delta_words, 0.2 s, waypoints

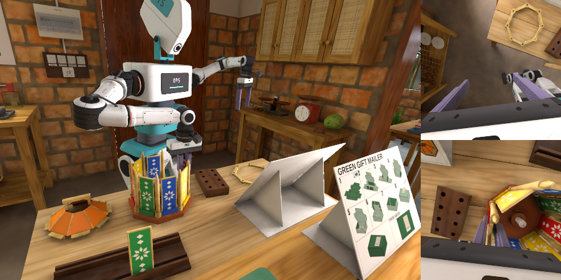R -83 446 747, -1 100 0, -87 0 -50, 17. L 210 238 1267, 0 100 0, -53 0 -85, 128. Base. Camera 538, 2 35 94, 100 -6 0

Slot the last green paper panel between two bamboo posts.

R up 23 tipaway 0 open 15 B500500500
